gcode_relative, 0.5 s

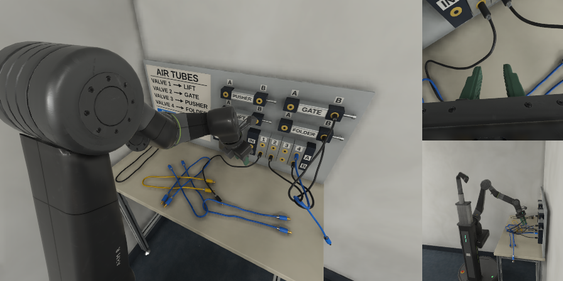R -9 -576 953, -20 -40 -90, -90 44 0, 32. Base. Head -63 37. Camera -131 -80 1417, 36 -71 -60, -89 -45 0

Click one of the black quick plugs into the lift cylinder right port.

G91 G1 X34.9 Y48.8 Z-14.7 A0.6 B-0.4 C-33.3 S32.5
